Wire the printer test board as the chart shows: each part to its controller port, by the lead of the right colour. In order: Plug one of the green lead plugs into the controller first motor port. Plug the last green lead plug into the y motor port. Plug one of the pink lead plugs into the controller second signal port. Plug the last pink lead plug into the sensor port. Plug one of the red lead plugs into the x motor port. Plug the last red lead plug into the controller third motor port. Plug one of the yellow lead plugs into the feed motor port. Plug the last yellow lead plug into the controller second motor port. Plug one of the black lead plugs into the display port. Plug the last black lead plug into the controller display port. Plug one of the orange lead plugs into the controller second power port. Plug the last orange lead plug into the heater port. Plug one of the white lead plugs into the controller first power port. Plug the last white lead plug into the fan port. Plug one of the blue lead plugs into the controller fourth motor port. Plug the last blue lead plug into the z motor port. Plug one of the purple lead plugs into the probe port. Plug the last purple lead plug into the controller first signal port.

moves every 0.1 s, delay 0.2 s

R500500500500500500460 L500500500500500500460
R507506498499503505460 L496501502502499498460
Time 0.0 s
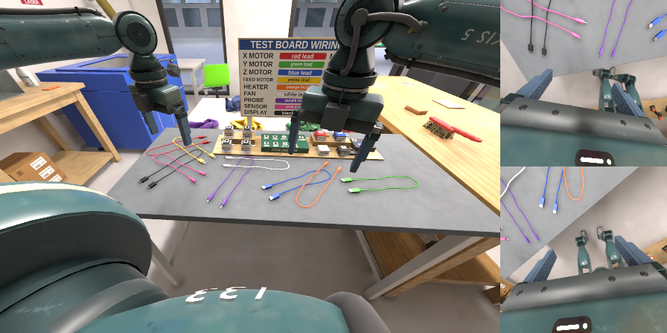C540 R534554318501600501588500453110e588511267 L446559347500600499588499453110e390509297 E528540

R517514496497507512460 L490501505506497496460
R528524491495511520460 L491503508509498494460
R536531485494516526460 L496505510511500492460e484538494
R541536480492521529460 L502506511512501491460e487527490
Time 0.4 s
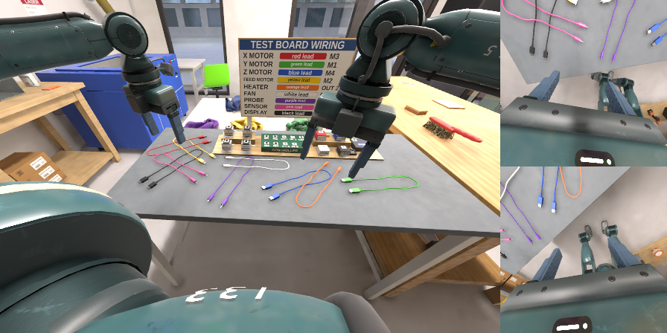C540 R543562315478598497580516442073e600519262 L443560350508599509589497455073e385518295 E528540

R541537474492524530460 L507506511512503490460e490508484
R541537468492527529468 L505507510512503489500e491489474
R540535464492530527500 L497509507512500486500
R539531461491532525500 L489510504513497482500
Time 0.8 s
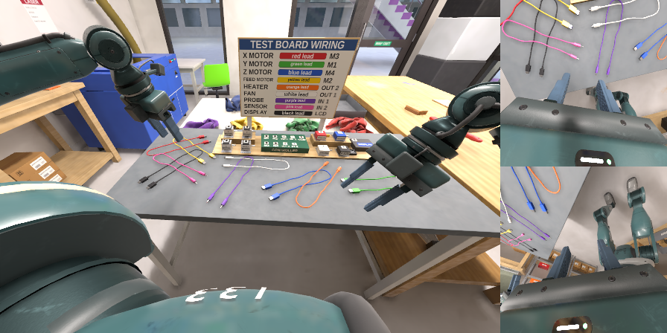C540 R558576305442581501546534418042e622540236 L444563354522594525587492452041e380523288 E528541

R537527458491534522500 L485513502513493479500
R536524457491535519500 L489518501512493476500
R536522456490537517500 L501525501510497474500
R534515463491538516500 L520531503509506478500
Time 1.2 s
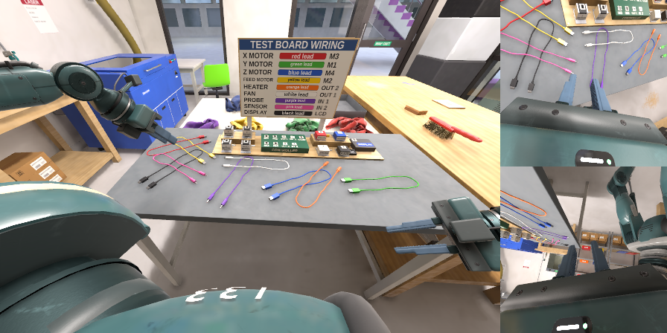C540 R575589287424559528488529405028e628549197 L440569356546577544586474456028e376518268 E528540

R529503479494538517500 L545534505508522489500
R525492501497537518500 L560532507507533501500
R524481524500536519500 L561528507507537509500
R523473540502535521500 L555523506508538514500
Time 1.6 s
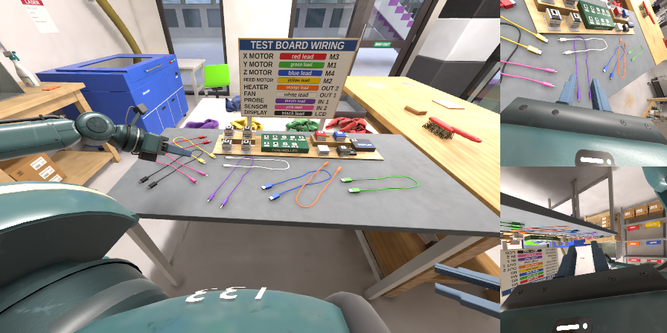C540 R588591278437543564432510427028e621542171 L457582358571561535563465431028e376533280 E528540

R522470549502534524500 L550520505508538516500
R520472553500533526500 L547518505508537516500
R518477552497531528500 L547515505509537516500
R514484547493529528500 L540511503508531514500
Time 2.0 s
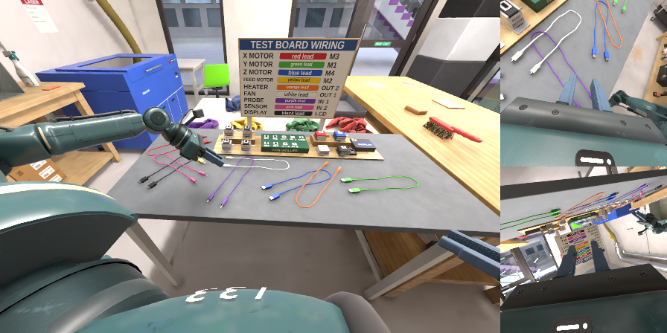C540 R597579297466525591407480470028e623544175 L479591360567574502519485403028e389545308 E528540

R508493540488528528500 L522505501504516508500
R499504530483526526500 L505501500501504503500
R488517517477523524500
R479525505471519521500
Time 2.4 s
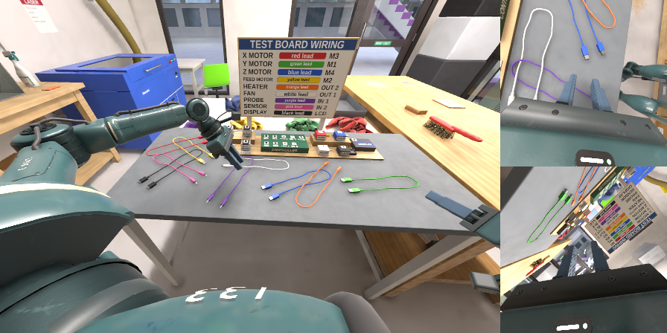C540 R601576314494533594420442516028e627545192 L490594361555583489491493401028e402549320 E528541

R470530490465515517500
R463530475461510513500
R459526460459506508500
R460518448458502503500
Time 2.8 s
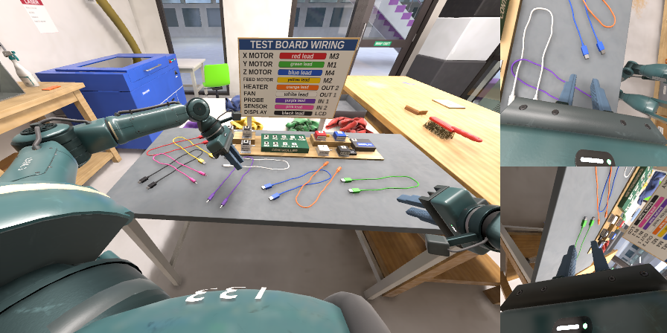C540 R588588311500574567445444562028e629540210 L490594361555583489492493401028e402549320 E528541

R464507438457498499500
R473499443463496497500e491483532
R486497469480497498500e494488518
R497499492
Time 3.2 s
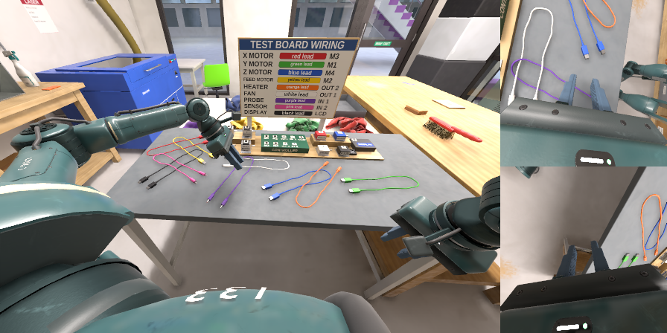C540 R573593287500599514445489583028e626533226 L490594361555583489492493401028e402549320 E528541

R501500499499500500500
hold
R500500501
hold
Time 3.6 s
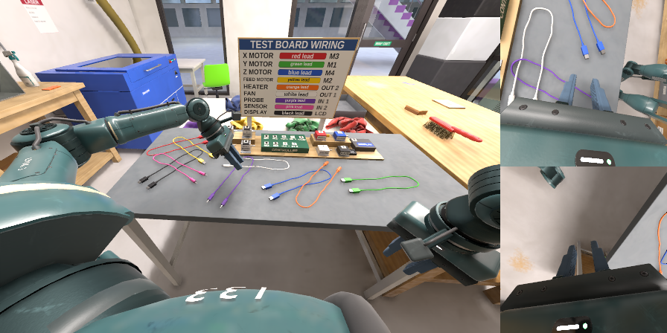C540 R572592285501600508445494583028e625532227 L490594361555583489492493401028e402549320 E528540

hold
R500501501
hold
hold
hold
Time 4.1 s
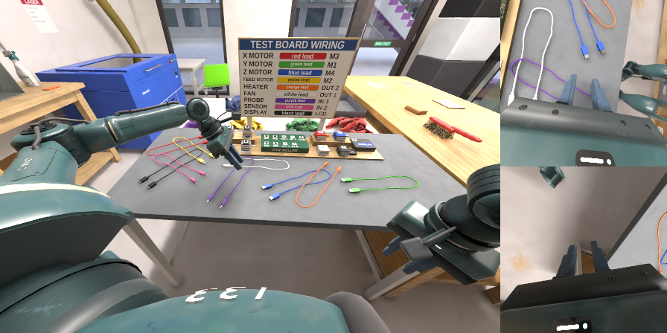C540 R572593285501600508445493583028e625532227 L490594361555583489492493401028e402549320 E528541

E494501
E473506
E442514
E415520
E405522
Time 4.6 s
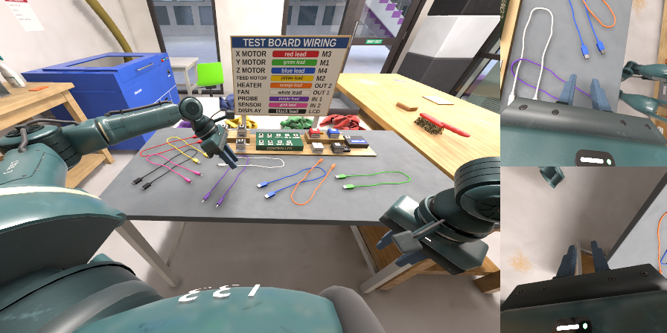C542 R563592296500600509433493574028e624531246 L471593359556583497506493400028e390548305 E520542

E418519
E448512
hold
hold
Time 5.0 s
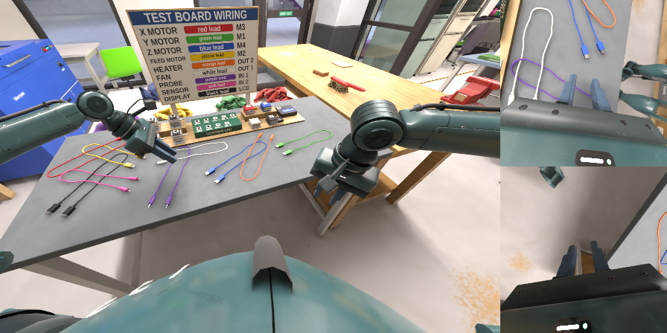C547 R539590313497600508414493550028e612530284 L432591345554583515536493407028e371547269 E502547

hold
hold
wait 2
R495502499500505498500 L508500499502500502500
R488504497500512495500 L518500498503501504500
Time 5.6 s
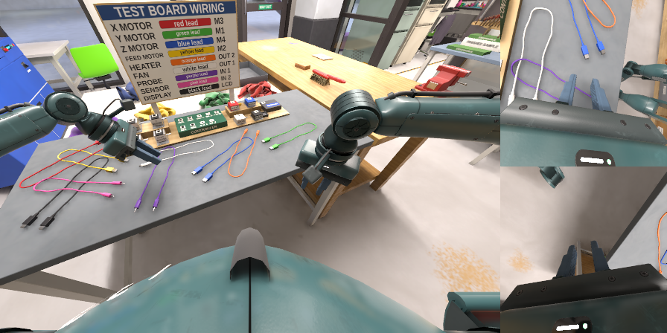C547 R537590315497600508412493547028e610530288 L428591343553583516539493408028e370547265 E500547

R478507496501521493500 L533500497502502507500
R469510494502530492500 L547501495501502509500e513499526
R464511493503535492500 L555501494499502510500e520496536
R463511492504535493500 L555500493497502510500
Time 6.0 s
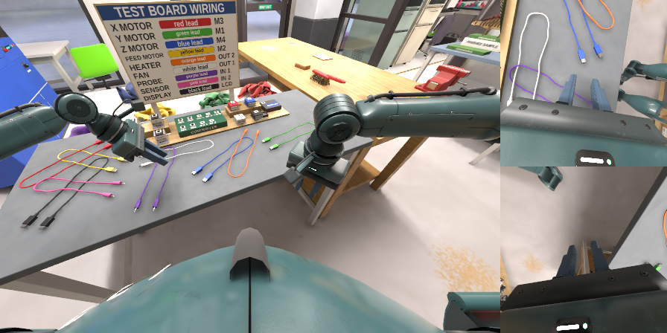C547 R530593313506599508426499567028e597529299 L439592342547587518538498408028e373547271 E500547

R470509493504529494500 L545500494497502508500
R479507495503521496500 L532500496498501505500
R489503497501511498500 L516500497499500503500
R496501499500504500500 L505500499
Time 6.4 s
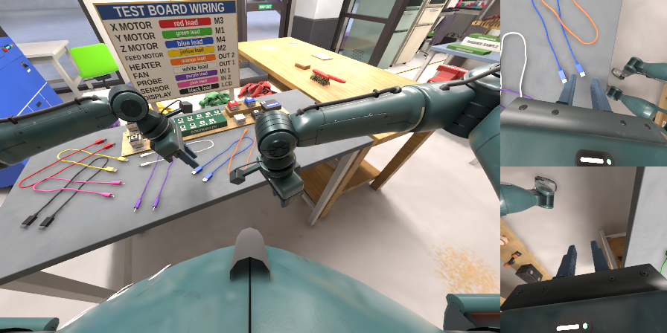C547 R515597310520598507464501593028e577530308 L460592339535593513535500407028e384546286 E500547

hold
L500500500
hold
hold
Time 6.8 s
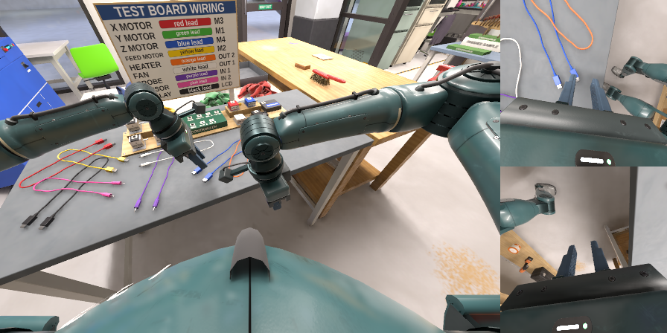C547 R513597310521598506470500595028e576530308 L463592339533593513536500407028e385546287 E500547

R501499499
hold
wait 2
B501499501
B503497503
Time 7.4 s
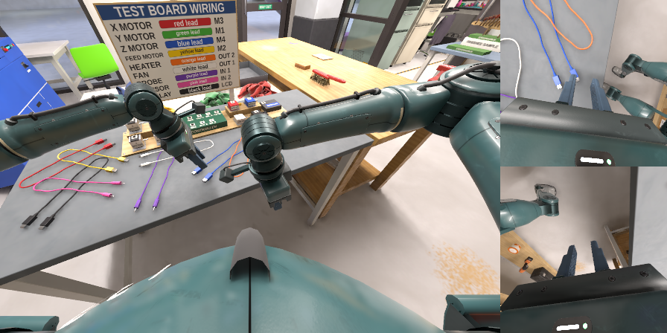C547 R514597309521598506470500595028e576530308 L463592339533593513536500407028e385546287 E500547

B506493505
B510489508
B514485511
B517481514
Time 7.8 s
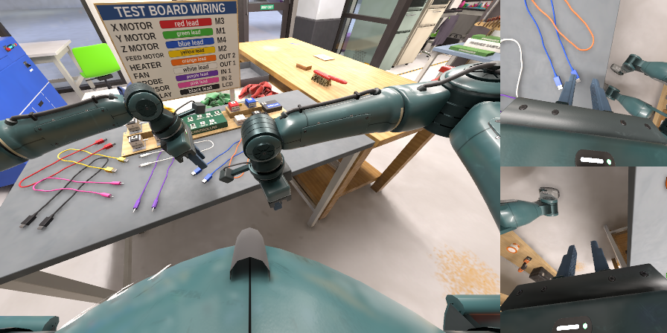C547 R514597309521598506470500595028e576530308 L463592339533593513536500407028e385546287 E500547

B519478516
B522476519
B525473521
B527470523
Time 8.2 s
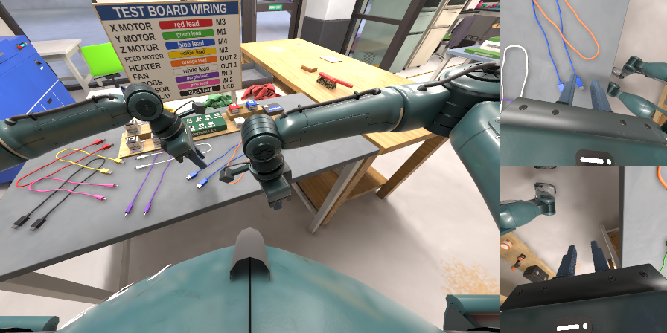C547 R514597309521598506470500595028e576530308 L463592339533593513536500407028e384546287 E500547

B529468524
B531467525
B532465526
B533464528
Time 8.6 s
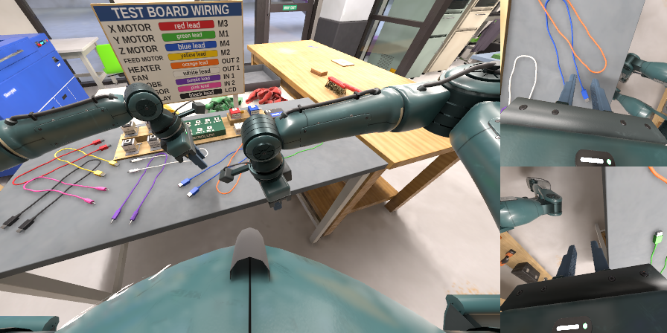C547 R514597309521598506470500595028e576530309 L463592339533593513536500407028e384546287 E500547

B534463529
B535463529
B535463528
B534464528
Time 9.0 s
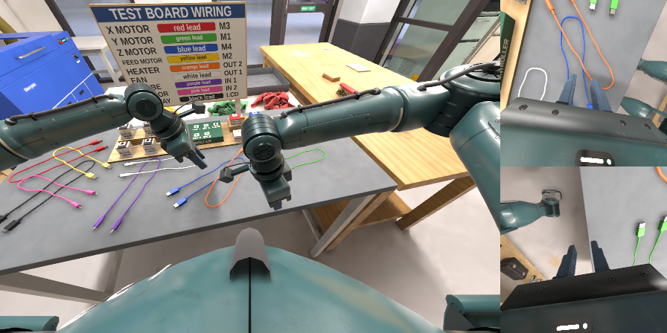C547 R514597309521598506470500595028e575530306 L463592339533593513536500407028e383546286 E500547

B533464528
B532465527
B531466525
B529468524
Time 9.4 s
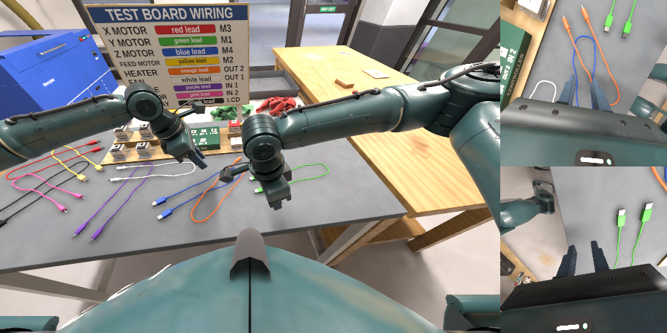C547 R514597309521598506470500595028e576530308 L463592339533593513536500407028e384546287 E500547

B527471523
B525473521
B522476518
B519479516
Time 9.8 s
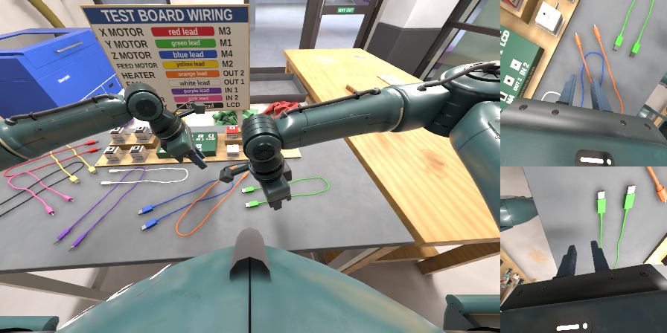C547 R514597309521598506470500595028e576530306 L463592339533593513536500407028e384546287 E500547

B517482514
B514485512
B510488509
B506492506
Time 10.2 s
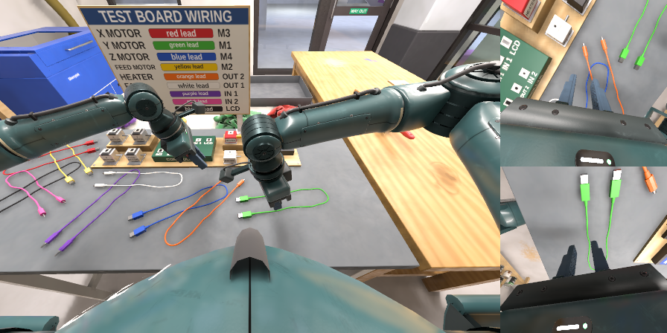C547 R514597309521598506470500595028e576530308 L463592339533593513536500407028e384546287 E500547

B503496502
hold
hold
R500500500500501500500
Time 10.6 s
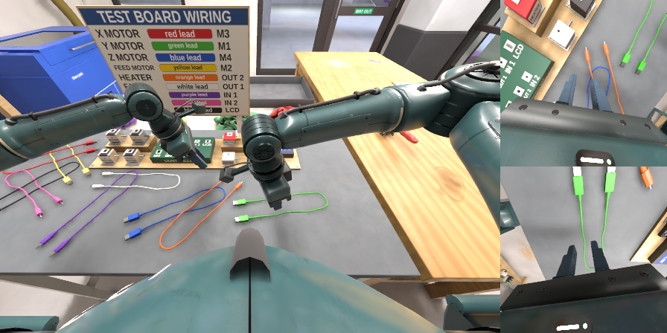C547 R514597309521598506470500595028e576530308 L463592339533593513536500407028e385546287 E500547

R500500500500505499500 L500500501499500501500
R500500499501510498500 L500500502499501503500
R499501498501519495500 L499501504498501506500
R498501497501528493500 L499501505497501508500
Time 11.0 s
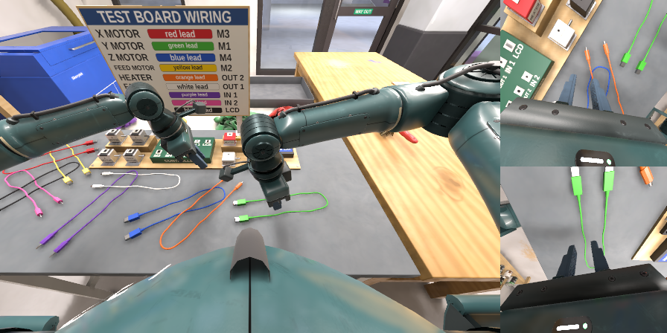C547 R514597309523597505477500597028e575530309 L463592339531594512535500406028e385545288 E500547

R498500497500532493500 L499501506497502509500
R498500496499533492500 L499500506497502509500
R497501495498534492500e489501502 L499500506497502509500
R496501495497534493500 L499500506497502510500
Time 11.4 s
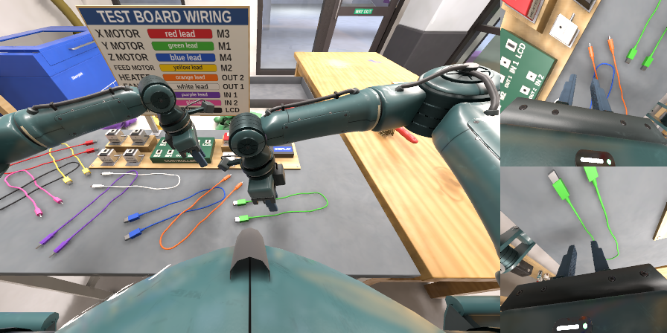C547 R513597308532594492523500597028e569531310 L462592342519598507533500405028e391543294 E500547

R496500496497534493500 L499501506497502510500
R496500495496534493500 L499500507497502510500
R495500494495534494500 L499501506497502509500
R494500495494534495500 L499500506497502509500
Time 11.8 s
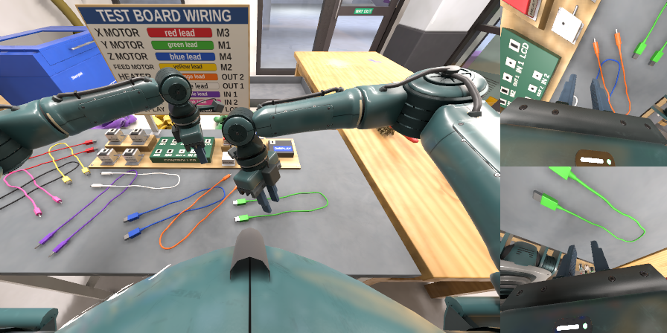C547 R511597305532590470569500573028e566533311 L462592344505600501530500404028e399541299 E500547

R494501495493534496500 L499500506497502510500
R493501495493534497500e514506498 L499500507498502510500e511497505
R492500496493534498500e517505497 L499500507498502510500e518493510
R491500497493534499500e521506496 L499500506497502510500e520493510
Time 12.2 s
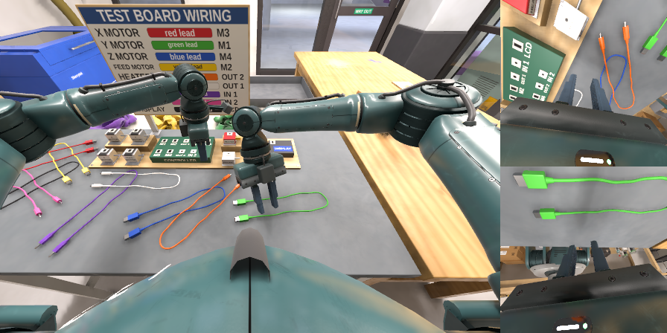C547 R508598303515584448596500528028e570537310 L461592347491600497526500404028e406539304 E500547

R491500497493534500500 L500500506498502510500e520494508
R491500498493534501528 L499499507498502510500
R491500498493534502500 L499499507498502510500
R491500499493534502500 L499499507498502510500
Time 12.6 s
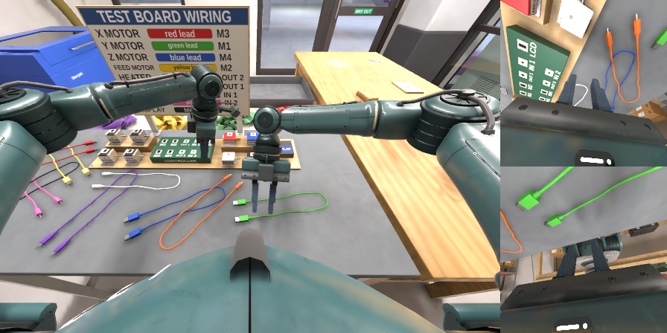C547 R504598302485577438597500477032e581540307 L461592350475597494524500403028e415537307 E500547

R490500500493534503500 L499499506498502510500
R490500502494534504500e532505483 L499499506498502509500e520493505
R491500502495534505500e532503481 L499500507498503510500e522488504
R491500503495534506500e531503479 L499499507498503510500e523488503
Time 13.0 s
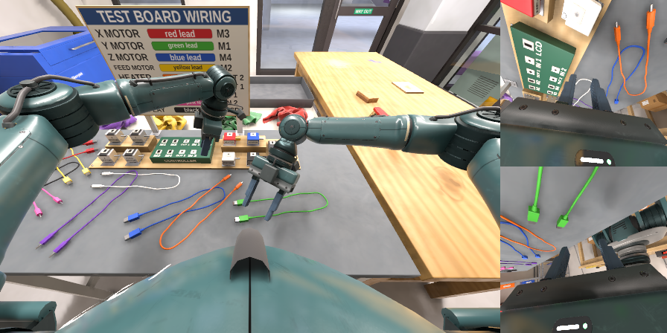C547 R500598302451570448573500431056e594543301 L460592353461592492521500402028e424535310 E500547

R492502504496533507500 L499498507499502510500e523492503
R493505505497531506500 L499498506499502509500e521494502
R495507504498524505500 L499499505499502508500
R497508503500516504500 L500499504499501506500
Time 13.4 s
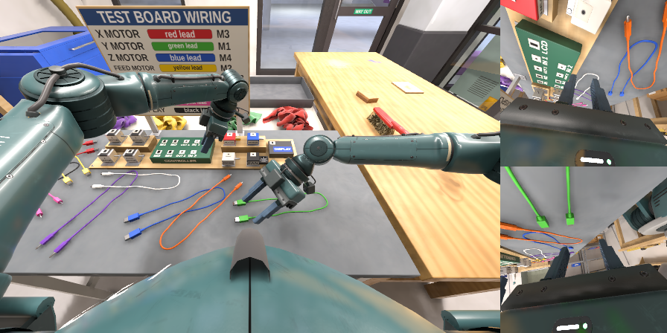C547 R497599304425561475531500405056e606545292 L460591356448585491517500401028e434531311 E500547

R499506502500508502500 L500500502
R500503501500503500500
hold
hold
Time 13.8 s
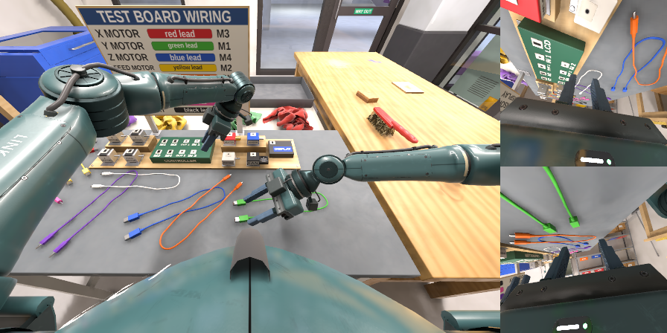C547 R496601305420558487516500401056e608545290 L460591357443582491516500401028e438531311 E500547

R497507501500500500472
R495515503
R493525504
R492529504500501500500
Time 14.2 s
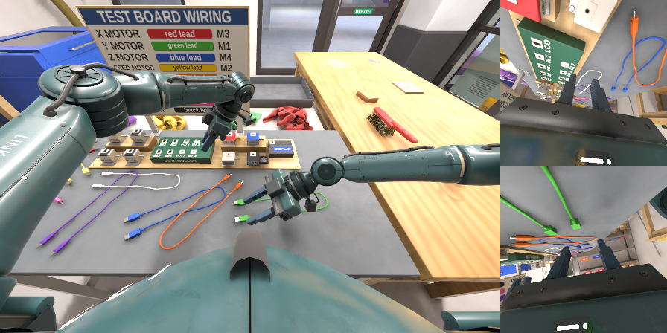C547 R495605305420558487516500401042e607547292 L460591357444582491516500401028e438531311 E500547

R495524503
R498515501500501500472
R500507501
hold
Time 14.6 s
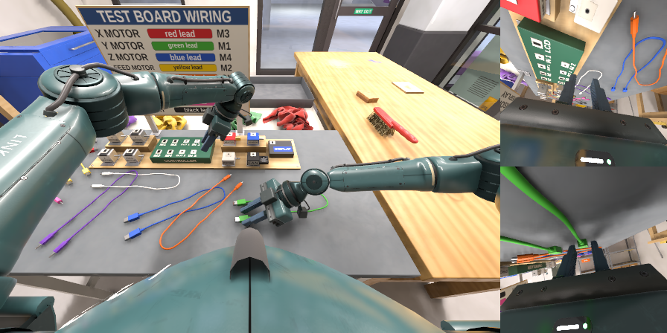C547 R493615307419558488515500401019e603553293 L460591357444582491516500401028e438531311 E500547

R501504498
hold
hold
R500495497499499498500 L500500501
R503487497 Le502497500
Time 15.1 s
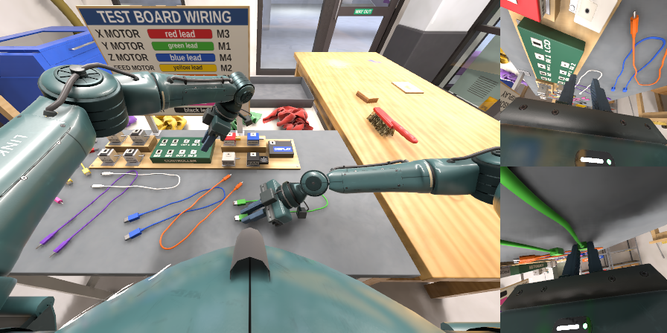C547 R492615307419558489514501401015e604554293 L460591357444582491516500401028e438531312 E500547

R514477501 L502500499
R530475504 L505499495e502493499
R547480506e535490466 L515499486e505492499
R560486508e537493457 L525498477500500500528e509491499
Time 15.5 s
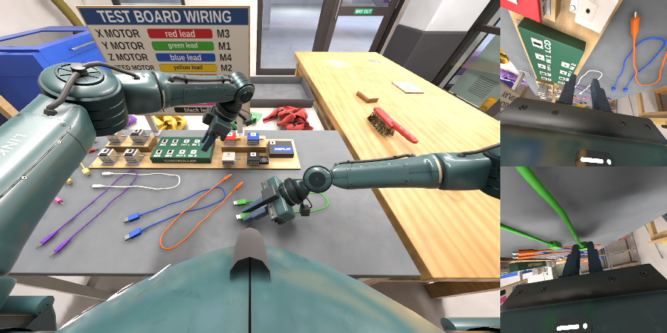C547 R497608307420559488515500401015e610548289 L460591356444582490516500401028e439530311 E500547

R566489509e534495454 L534499470e515488498
R567491509e528494456 L539501466e522488498
R567491509 L541506464500500500500e525495498
R567491509 L542509465
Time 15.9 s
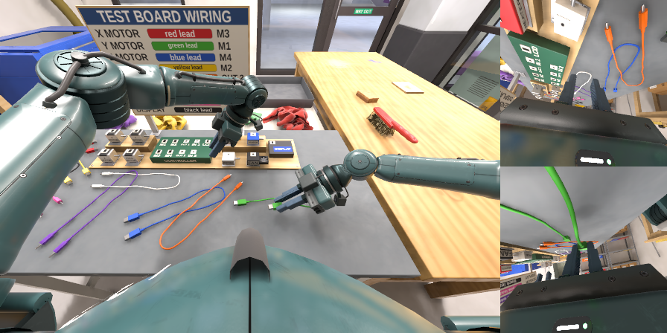C547 R523602310420559488515500401015e624545269 L472590346443582491516500401028e445525311 E500547

R567491509 L542512466
R567491510 L542513467
R567491510 L540514469
R565492509 L535515472e528510493
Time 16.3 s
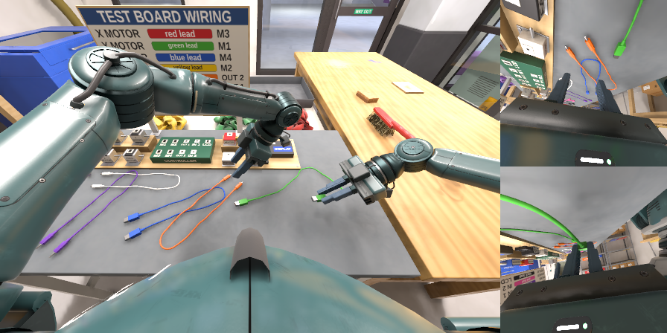C547 R553598314420559488515500401015e630543255 L490595331443582491516500401056e457528309 E500547

R553493507 L524514480
R538495506 L513513489
R520498504 L505508496
hold
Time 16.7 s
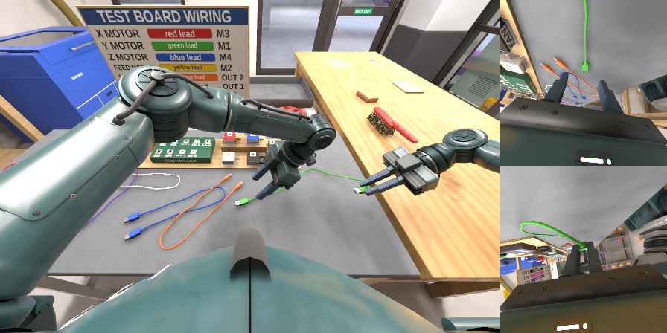C547 R578594317420559488515500401015e631542252 L503601320443581491516500401056e467533307 E500547

hold
hold
hold
L492506500500498499472
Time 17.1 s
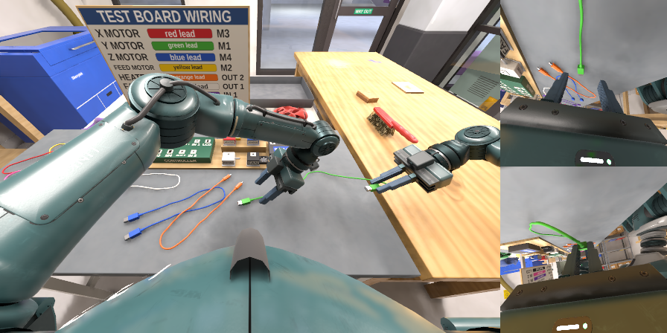C547 R581594318420559488515499401015e631542252 L504602320443582491516500401056e467533307 E500547

L484513500500495499500
L478521500499491500500
L477525500499488500500
L485522499500490500500
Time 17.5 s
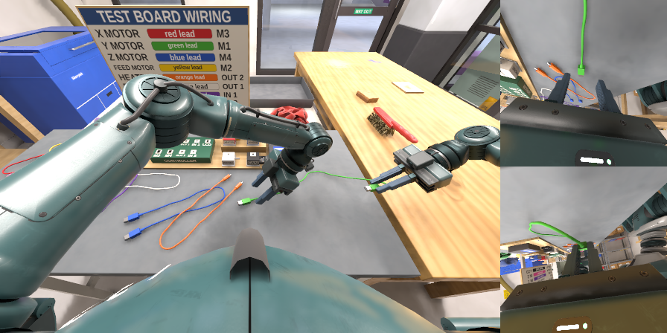C547 R581594318420559488515499401015e631542252 L498607320444582486523500403036e462536309 E500547

L494514499500494500472
L499507499
L500502500500499500500
L500501500
